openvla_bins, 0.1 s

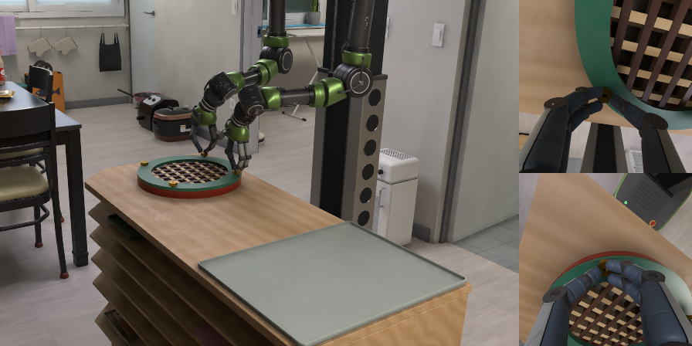R -194 -85 2181, -2 95 31, 96 10 -26, 7, tips 0 -14 146, 12 9 145, -12 10 145. L -73 -22 2005, -3 95 30, -63 -25 74, 8, tips 0 14 146, 12 -12 145, -12 -11 145. Base. Camera 1527, 3 -95 -32

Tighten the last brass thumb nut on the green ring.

128 128 128 127 170 142 23 128 128 128 128 128 128 128 128 128 128 128 128 127 170 142 23 128 128 128 128 128 128 128 127 128 128 128 128
